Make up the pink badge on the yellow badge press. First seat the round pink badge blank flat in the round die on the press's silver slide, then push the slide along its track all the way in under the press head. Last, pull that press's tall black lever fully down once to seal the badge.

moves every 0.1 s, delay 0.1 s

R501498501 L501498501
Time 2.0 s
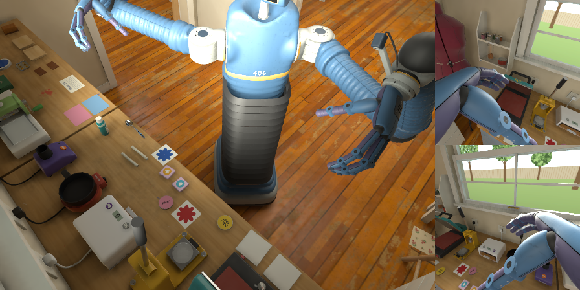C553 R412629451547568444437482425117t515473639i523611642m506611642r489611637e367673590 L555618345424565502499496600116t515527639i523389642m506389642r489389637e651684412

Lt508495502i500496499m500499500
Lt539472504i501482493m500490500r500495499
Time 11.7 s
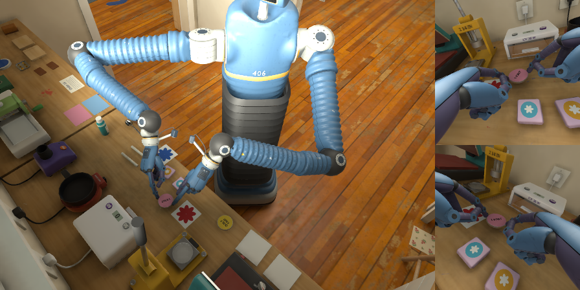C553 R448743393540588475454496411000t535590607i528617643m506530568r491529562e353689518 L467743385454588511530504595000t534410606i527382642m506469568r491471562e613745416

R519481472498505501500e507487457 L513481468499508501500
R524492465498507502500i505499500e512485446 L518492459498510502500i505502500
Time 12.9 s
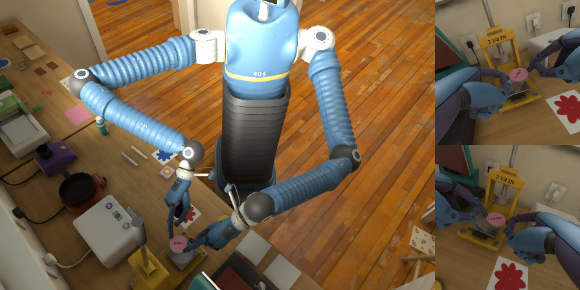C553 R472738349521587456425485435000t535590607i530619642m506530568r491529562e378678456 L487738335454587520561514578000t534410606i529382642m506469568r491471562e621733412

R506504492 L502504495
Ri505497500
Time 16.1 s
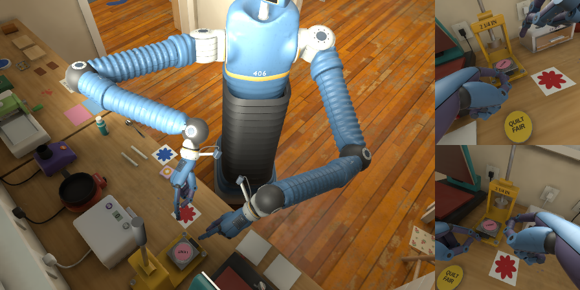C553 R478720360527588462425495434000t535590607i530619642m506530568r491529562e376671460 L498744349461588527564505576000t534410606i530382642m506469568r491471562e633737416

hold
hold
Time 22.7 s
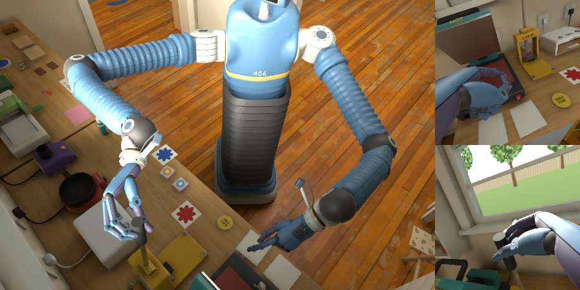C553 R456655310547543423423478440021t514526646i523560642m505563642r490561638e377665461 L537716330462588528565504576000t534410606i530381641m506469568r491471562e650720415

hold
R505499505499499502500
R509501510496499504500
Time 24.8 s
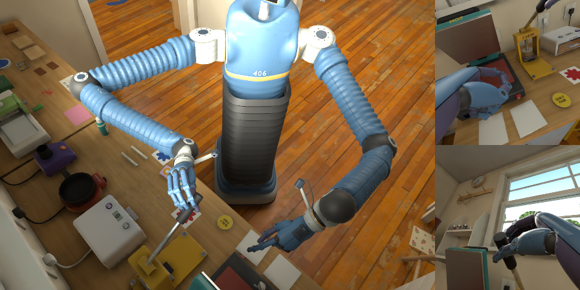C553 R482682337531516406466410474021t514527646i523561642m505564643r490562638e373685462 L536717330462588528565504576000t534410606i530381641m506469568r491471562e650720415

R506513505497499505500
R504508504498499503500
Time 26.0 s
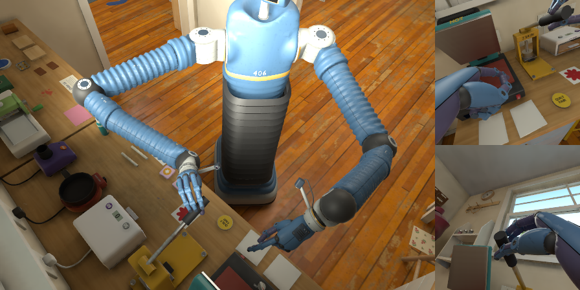C553 R486694341530507405479403486019t514533646i524565643m505569644r489567639e374691461 L536716330462588528565504576000t534410606i530381641m506469568r491471562e650720415

Rt503525495i496475490r501492497
Rt503523496r501493498
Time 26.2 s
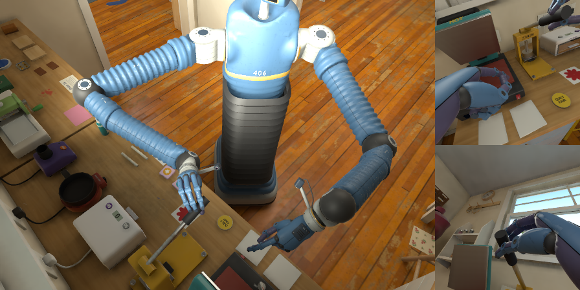C553 R486694341530507405480403486019t514536645i524567644m506572644r489570638e374691461 L536717330462588528565504576000t534410606i530381641m506469568r491471562e649720415

R502507501503499499500t503520497i497475491m500480494r500493498
R501498500t503518497i497476491m500480494r500494498
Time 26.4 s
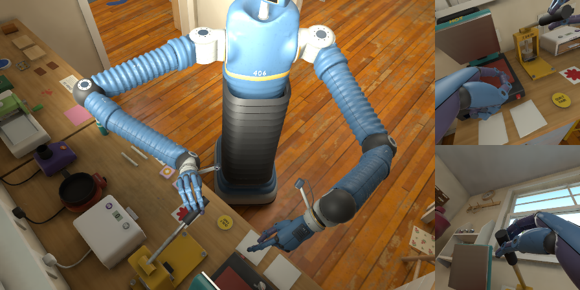C553 R486694341530507405480403486019t514537645i523568644m506573644r489571638e374692461 L536717330462588528565504576000t534410606i530381641m506469568r491471562e649720415

R499487498504499498500
R496474495507500494500i497478492m499482494r501496499e498487502
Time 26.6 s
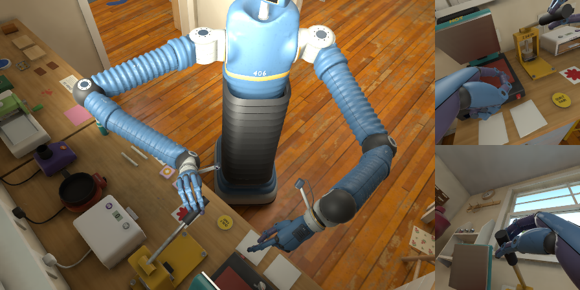C553 R486694340530509405479403485019t513534645i524566643m506571644r489569637e374691461 L536717330462588528565504576000t534410606i530381641m506469568r491471562e649720415

R493465492510500489500i497480493m499485495e498483502
R491465490512500487500e500484501
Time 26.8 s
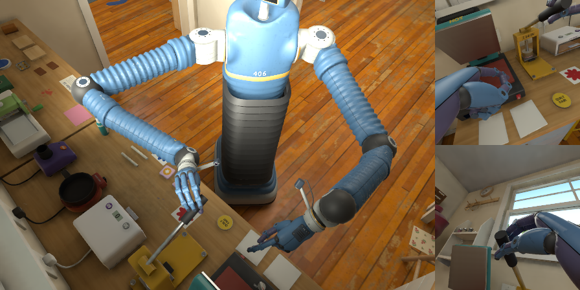C553 R484688339531512406474406480020t514532645i524565643m506569644r490568637e374689462 L536717330462588528565504576000t534410606i530381641m506469568r491471562e650720415

R491467490512500487500e500485501
R489469489512501487500e501485500
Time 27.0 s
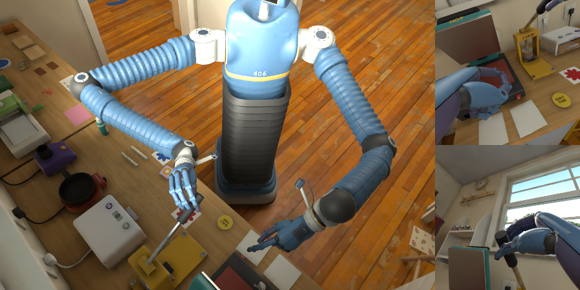C553 R482681337532517407465411472020t514532645i523565643m506569644r490568637e373686463 L536716330462588528565504576000t534410606i530381641m506469568r491471562e650720415

R488471487512501487500t503518498i498483494m500487496r500499500e502486499
R487472486512501488500t503521497i498482493m500486495e501487499 Le497499499
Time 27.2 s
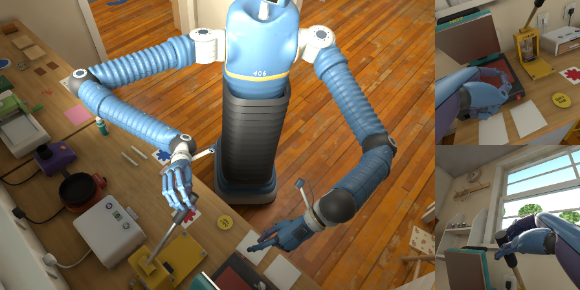C553 R480676334534522408456417464020t514532645i523565643m505569644r490568637e373682463 L536717330462588528565504576000t534410606i530381641m506469568r491471562e650720415

R485473485512501488500e501486499
R485476485512501487500m500487495e503488499
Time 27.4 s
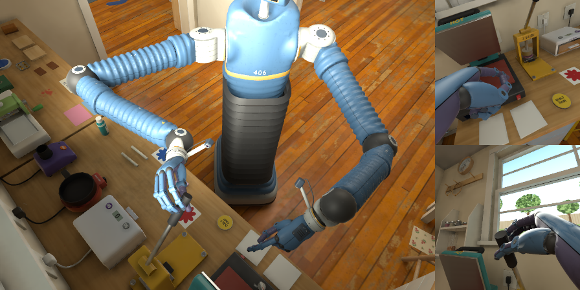C553 R477670331535527410449425458020t514532645i524565643m506569644r490568637e373679463 L536716330462588528565504576000t534410606i530381641m506469568r491471562e650719415

R483476482511502487500e503487498
R482478481511502488500
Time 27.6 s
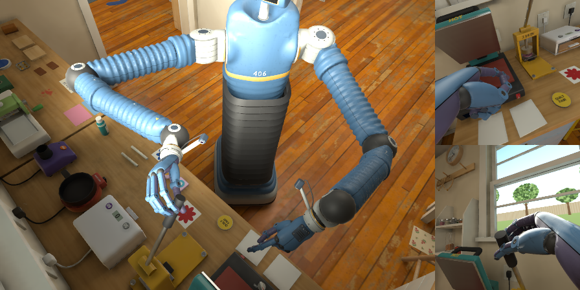C553 R473666328538531413442434452020t514532645i524565643m506569644r490568637e373676464 L537717330462588528565504576000t534410606i530381641m506469568r491471562e650720415

R482481482512501488500t502520498i497483494
R481482481512501488500t502516499i497484495m500488496
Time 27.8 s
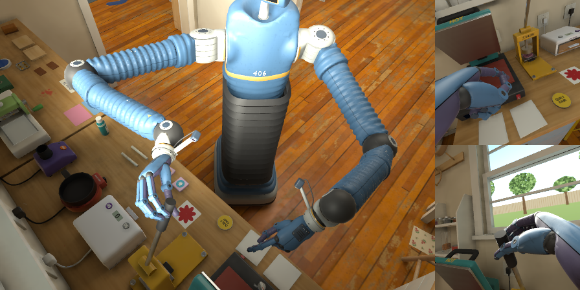C553 R469662323540535415436444447020t514532645i524565643m506569644r490568637e374673463 L536717330462588528565504576000t534410606i530381641m506469568r491471562e650720415

R480484480511502488500t502517498i497483494
R480487480511502488500t502519497
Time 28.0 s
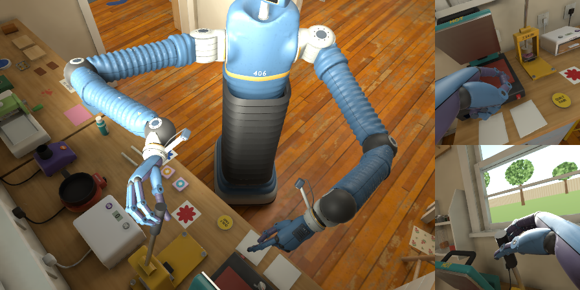C553 R465658319543538418431455443019t514533646i524564643m506568644r490568637e374671463 L537717330462588528565504576000t534410606i530381641m506469568r491471562e650720415

R481489481510502489500t502527495i497481493m500486495r500498500e507489493
R485491485508502492500t502530494i497480492e506490494
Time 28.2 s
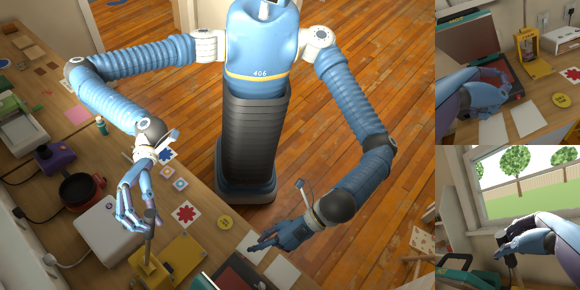C553 R461656315545541421427466441019t514532646i524564643m506568644r490568637e375669462 L536716330462588528565504576000t534410606i530381641m506469568r491471562e650720415

R490494491506501495500t502528494m499485494
R495496496503501497500t502524496m499485494
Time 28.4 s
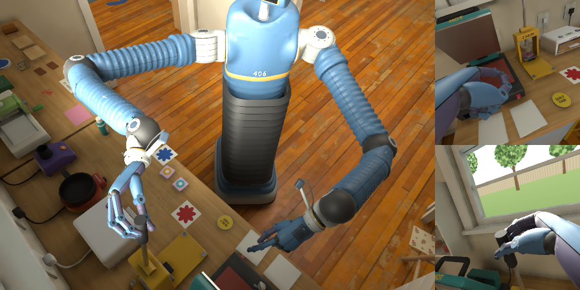C553 R458655312547543423425474440018t514533645i524565643m507569644r490568637e376666461 L536717330462588528565504576000t534410606i530381641m506469568r491471562e650720415

Rt502519498i497482494m500487495
R500498501t503521497
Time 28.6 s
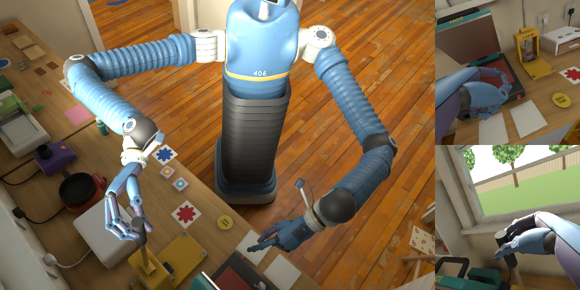C553 R457655311547543423424476439019t513532645i524564643m506568644r490567637e377665461 L536717330462588528565504576000t534410606i530381641m506469568r491471562e650720415

Ri498484494
Rt502516498i498488496m500491497
R500498501500500500500t501506500i499496499m500497499r500499500
R499498500t500501500i499500500m499500500r500501500
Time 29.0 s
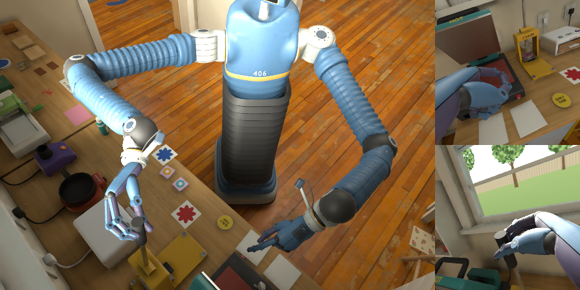C553 R457655311547543423424476440020t514531645i524564643m507568644r490567637e377666461 L536717330462588528565504576000t534410606i530381641m506469568r491471562e650720415

R499498499500500499500t500500501i500501500m500501500
R499498499t500501500r500502500
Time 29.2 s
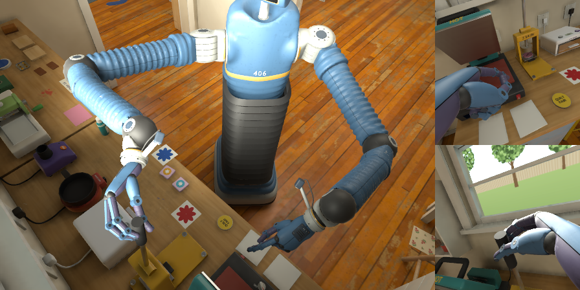C553 R457655311548544424424477439022t513529645i523564644m506568644r490567638e377665461 L536716330462588528565504576000t534410606i530381641m506469568r491471562e650720415

R499498499501501500500t500502500i500501499m500502499r500502500
R499499498501501500500t501500500i500503500m500503500r500503500
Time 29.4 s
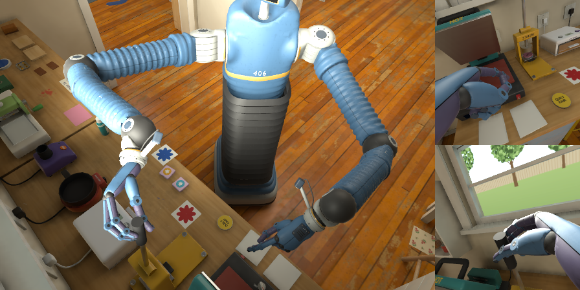C553 R457654311548543424424478439025t513527646i524565644m506569644r490568638e377666461 L536716330462588528565504576000t534410606i530381641m506469568r491471562e650720415

Rt501493500i500505499m500505499r500506500
R499499500t502487499i500507499m500506499r500509500
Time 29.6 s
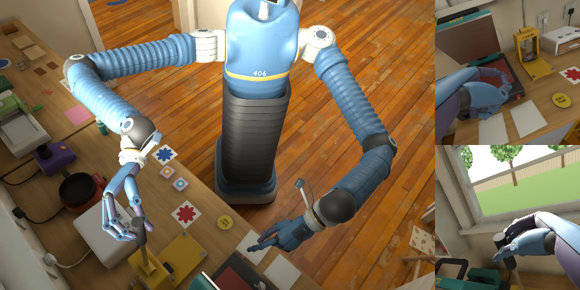C553 R456654310548544424423478440029t513525646i523566643m506571644r490570638e377665461 L536716330462588528565504576000t534410606i530381641m506469568r491471562e650720415

R495499506t502482497i500508499m500508498r500510500
R490498514t502480496i500509500m500509499r500510500
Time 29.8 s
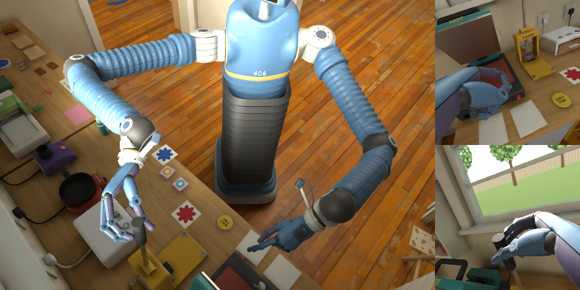C553 R456655310548544424423479440040t514518646i523570643m506574643r490575638e377665461 L536717330462588528565504576000t534410606i530381641m506469568r491471562e650720415

R484497520t500487498i500509500m500509500r500510500
R481497524t499491499i500510500m500510500r500511500
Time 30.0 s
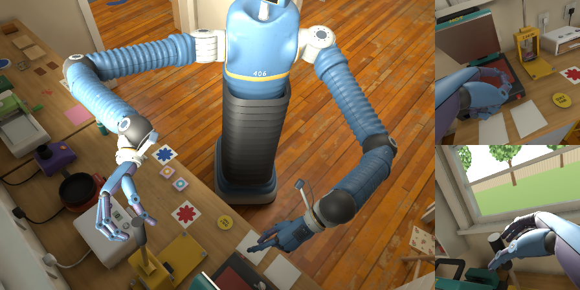C553 R453655312547544424423478440058t516506644i524576642m506580642r490582638e375666463 L536717330462588528565504576000t534410606i530381641m506469568r491471562e650720415

R483498529t499492499i499510500m500510500r500511500e484505526
R486498534m500506500r500506500
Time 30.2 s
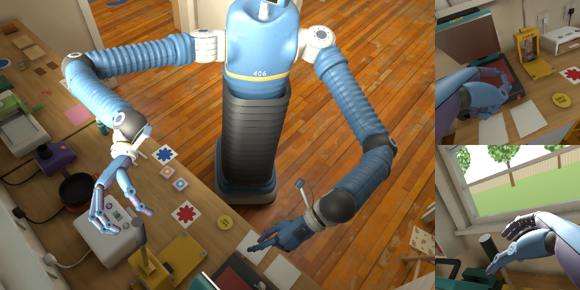C553 R449655317547544424423478440071t515499643i524582642m506586642r490589638e372668468 L536716330462588528565504576000t534410606i530381641m506469568r491471562e650720415

R490497540t500497499i500503500m500502500
R494498542m500499500r500499500
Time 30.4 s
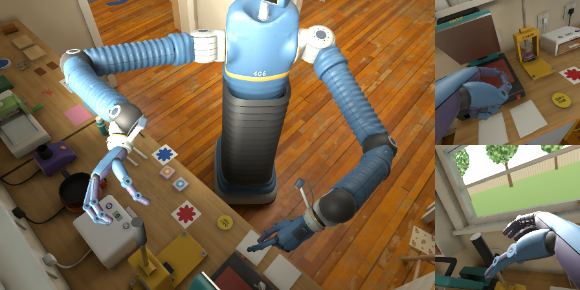C553 R446655324547543423423478440081t515495642i523588643m506592642r489595638e368669475 L536717330462588528565504576000t534410606i530381641m506469568r491471562e650720415

R497498537m500498500r500498500
R499498527m500497500r500497500e492503518
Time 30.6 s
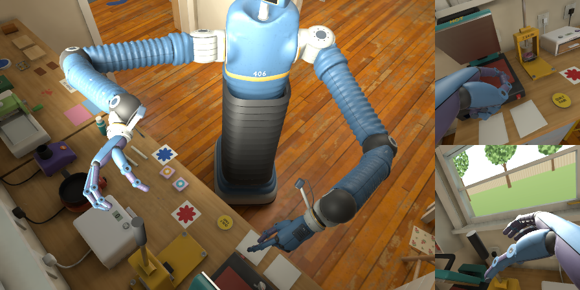C553 R444655333547543423423478440082t515494642i523589642m506592642r489595638e365671481 L536716330462588528565504576000t534410606i530381641m506469568r491471562e650720415

R501499514r500497500
R502498505r500497500
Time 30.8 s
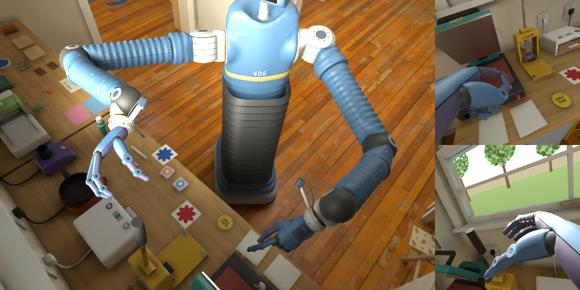C553 R443655339547543423423478440081t515494641i523589642m506590642r490593638e363672486 L536716330462588528565504576000t534410606i530381641m506469568r491471562e650720415

hold
hold
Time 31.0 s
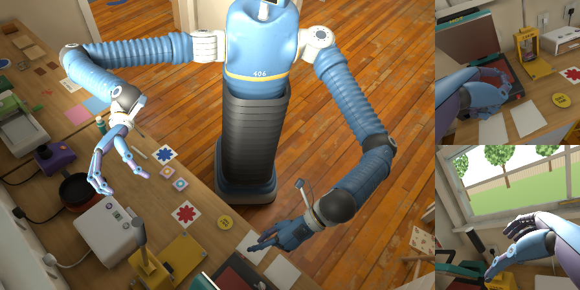C553 R443655340547544423423478440081t515494641i523589642m506589642r490591638e362671487 L536717330462588528565504576000t534410606i530381641m506469568r491471562e650720415

hold
hold
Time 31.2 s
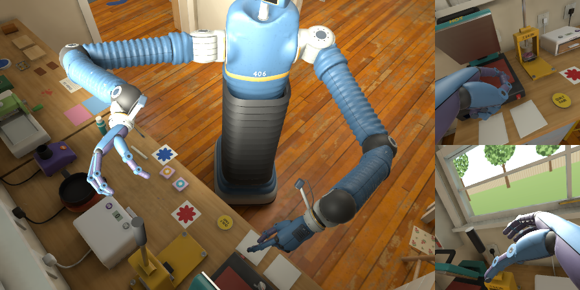C553 R443655340547544424423478440081t515494641i523589642m506589642r490590638e362671487 L536717330462588528565504576000t534410606i530381641m506469568r491471562e650720415

hold
R502497501
hold
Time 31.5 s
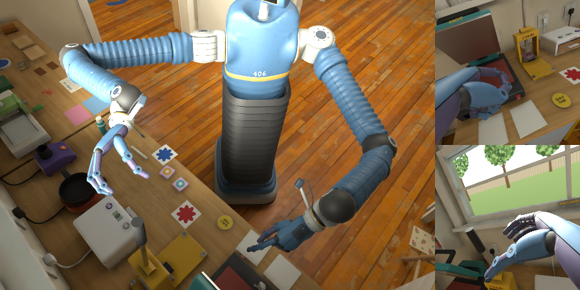C553 R443655340547544424423478440081t515494641i523589642m506589642r490590638e362671487 L536717330462588528565504576000t534410606i530381641m506469568r491471562e650720415

hold
R501498502
